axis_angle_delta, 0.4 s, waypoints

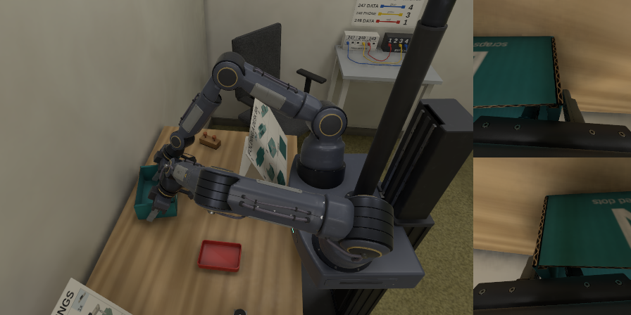R 663 -264 28, 57 -3 -82, -10 99 -10, 32. L 643 -70 26, 53 11 -84, -5 99 9, 32. Base. Camera 349 606 904, -1 -74 -67, -100 1 0

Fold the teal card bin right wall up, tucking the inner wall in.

right position: -0.4 0.0 3.8; rotation: 1.00 -0.07 -0.04 7.3
left position: -0.2 -0.1 3.8; rotation: -0.96 -0.23 0.18 6.5
base: 0.0 0.0 0.0
